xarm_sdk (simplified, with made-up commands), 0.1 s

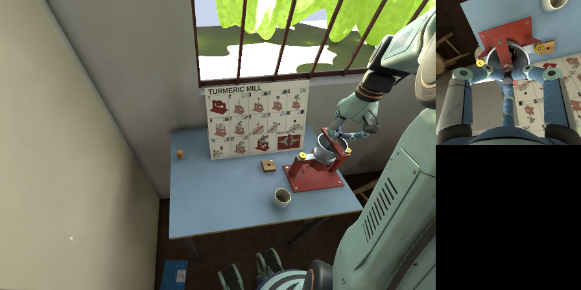R 297 -321 233, 0 1 -100, 84 54 0, 15, tips 0 -16 132, 13 7 132, -13 8 132. Base. Camera 49 183 676, 60 -23 -77, -35 -94 0
arm.set_servo_cartesian([296.8, -320.9, 233.1, 179.9, -0.6, 122.9])
arm.set_gripper_position(91)
arm.move_thumb(0.0, -16.5, 132.3)
arm.move_index(13.3, 7.1, 132.4)
arm.move_middle(-13.3, 7.6, 132.3)
base.move(0.0, 0.0, 0.0)

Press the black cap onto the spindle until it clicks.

arm.set_servo_cartesian([296.7, -320.8, 232.7, 179.9, -0.6, 122.9])
arm.set_gripper_position(150)
arm.move_thumb(0.0, -22.5, 132.3)
arm.move_index(18.3, 10.1, 132.4)
arm.move_middle(-18.3, 10.6, 132.3)
base.move(0.1, 0.0, 0.0)
